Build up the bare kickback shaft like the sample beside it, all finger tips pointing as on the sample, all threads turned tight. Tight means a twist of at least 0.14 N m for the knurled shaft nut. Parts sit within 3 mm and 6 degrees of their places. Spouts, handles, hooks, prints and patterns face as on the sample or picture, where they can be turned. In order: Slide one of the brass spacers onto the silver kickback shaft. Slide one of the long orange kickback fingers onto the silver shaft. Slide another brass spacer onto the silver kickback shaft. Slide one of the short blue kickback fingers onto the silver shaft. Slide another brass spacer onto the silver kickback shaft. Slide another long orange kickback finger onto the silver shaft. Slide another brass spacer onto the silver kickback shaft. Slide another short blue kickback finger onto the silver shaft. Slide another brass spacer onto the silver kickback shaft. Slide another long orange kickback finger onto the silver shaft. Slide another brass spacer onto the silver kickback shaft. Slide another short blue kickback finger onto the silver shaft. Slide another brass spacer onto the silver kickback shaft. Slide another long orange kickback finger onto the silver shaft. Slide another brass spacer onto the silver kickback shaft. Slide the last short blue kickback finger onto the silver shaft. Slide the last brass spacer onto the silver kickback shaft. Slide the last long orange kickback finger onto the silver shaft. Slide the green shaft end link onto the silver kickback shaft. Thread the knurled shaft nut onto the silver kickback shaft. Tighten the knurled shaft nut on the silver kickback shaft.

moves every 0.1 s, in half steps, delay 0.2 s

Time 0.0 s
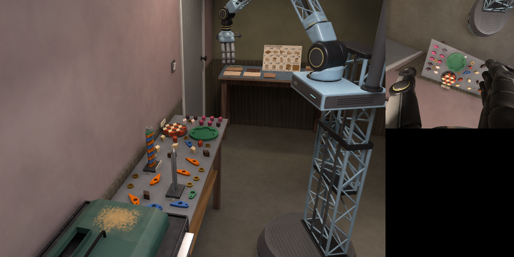C525 R551624783500600500510500401152t500408676i530590678m500590678r470590678e622494714

hold
B505500500
B517500500
B533500500
R491502498 B547500500
B555500499
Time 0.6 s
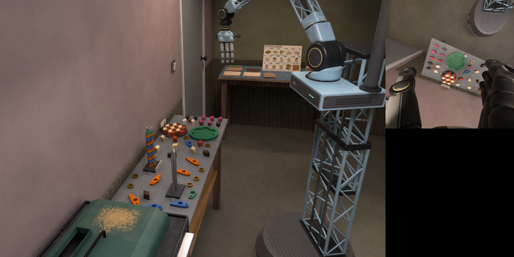C525 R548623782500600500510500401152t500408676i530590678m500590678r470590678e619494714

B557500499
B552500499
B542500500
B527500500
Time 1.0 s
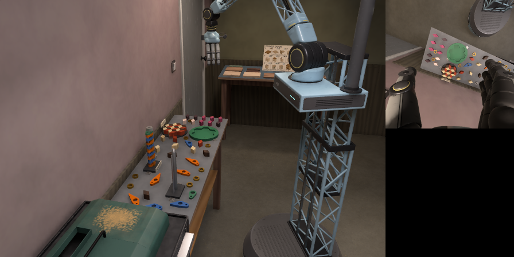C525 R524624780500600500510500401152t500408676i530590678m500590678r470590678e598494712

hold
hold
hold
hold
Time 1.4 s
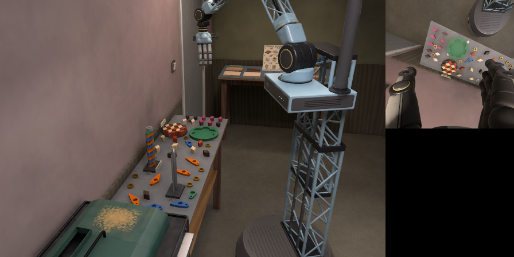C525 R516624779501600500510500401152t500408676i530590678m500590678r470590678e586495710

hold
hold
hold
R500500500
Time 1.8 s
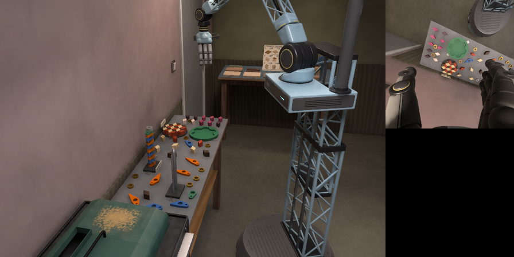C525 R515624779500600500510500401152t500408676i530590678m500590678r470590678e586494710

R498506499
R499514498e500514500
R502524499e501526498
R502532499e501536498
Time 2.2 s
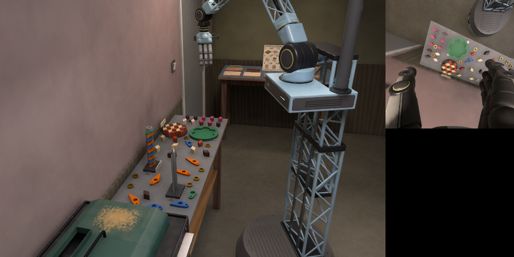C525 R515624779500600500510500401152t500408676i530590678m500590678r470590678e586495711

R500540500e500540500
R500548500e499546502
R500556500e497550505
R500550500e499548502
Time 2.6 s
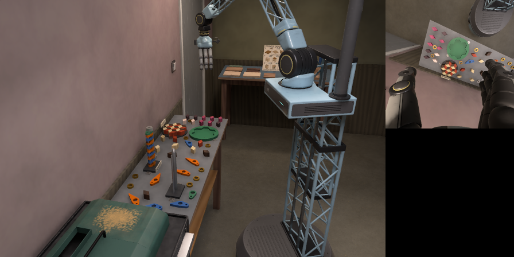C525 R516632779500600500510500401152t500408676i530590678m500590678r470590678e586501710

R499548498e500546500
R500544500e500544500
R500544500e500544500
R500544500e500544500
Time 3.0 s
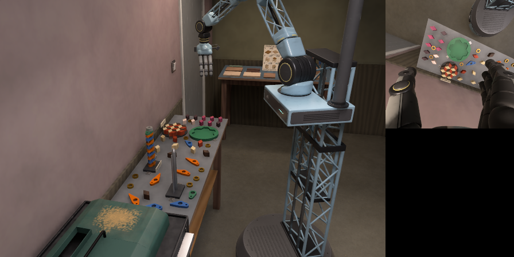C525 R516644779500600500510500401152t500408676i530590678m500590678r470590678e586514711

R499542498e500544500
R500542500e500544500
R500540500e500544500
R500546500e500544500
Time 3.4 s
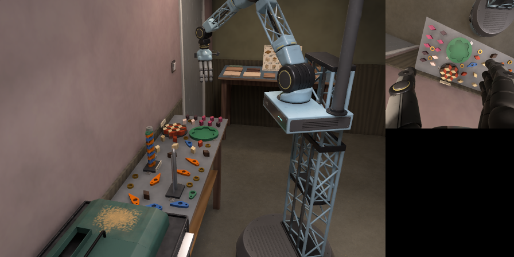C525 R515652779500600500510500401152t500408676i530590678m500590678r470590678e586520711

R500542500e500542500
R500540500e500542500
R500542500e500542500
R501542498e500542500
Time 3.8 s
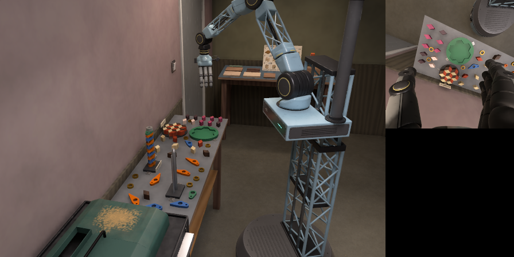C525 R515661779500600500510500401152t500408676i530590678m500590678r470590678e586529711

R501540498e501542498
R500542500e500544500
R500544500e498544501
R500544500e498542501
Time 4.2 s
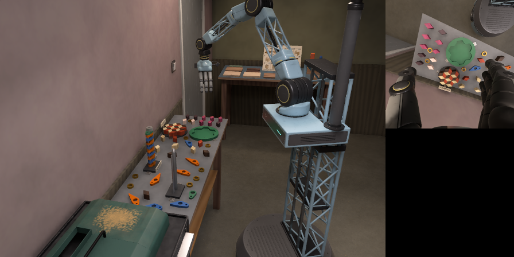C525 R516669779500600500510500401152t500408676i530590678m500590678r470590678e586538711

R500540500e500542500
R500540500e502542499
R500540500e502542499
R500544500e500542500
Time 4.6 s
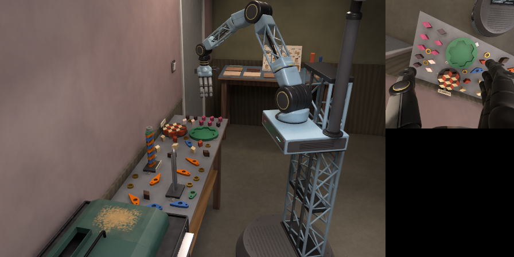C525 R515678779500600500510500401152t500408676i530590678m500590678r470590678e586547711

R500542500e500542500
R500538500e501542498
R500530500e503540495
R501522498e503530495
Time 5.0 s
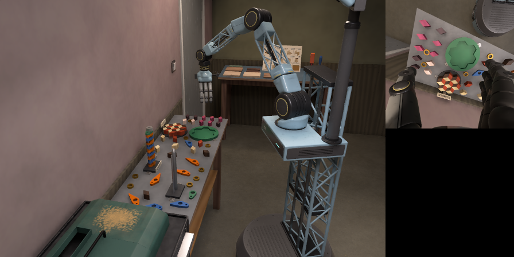C525 R515687779500600500510500401152t500408676i530590678m500590678r470590678e586556711

R499514498e501516498
R500506500
hold
hold
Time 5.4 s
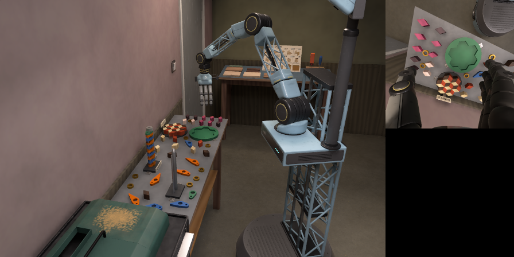C525 R515691779500600500510500401152t500408676i530590678m500590678r470590678e587562710

hold
Ri500502499r500502499
Ri500509496r500509496
Ri500517491r500517491
Ri500522488r500522488
Ri500519488r500519488
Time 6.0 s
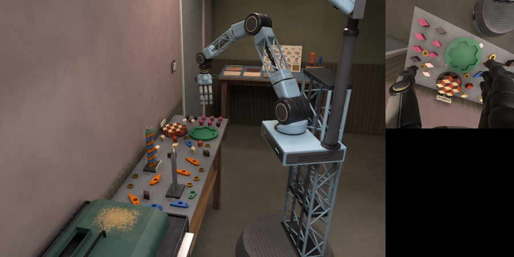C525 R516691779500600500510500401152t500408676i530593677m500590678r470593677e586562710

Ri500516489r500516489
Ri500512491r500512491
hold
hold
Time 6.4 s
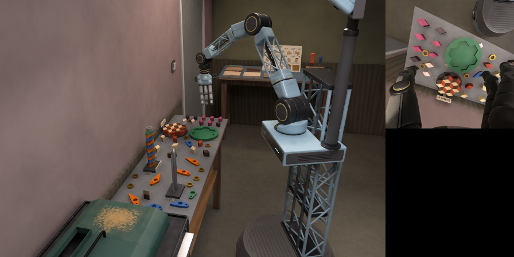C525 R515691779500600500510500401152t500407676i530620661m500590678r470620661e586562710

R496504478500496500500t500503500m500498500
R494510454500492500500t500506500m500494500
R489518424500488500500t500509500m500491500
R486522408498484501500t500510500m500490500
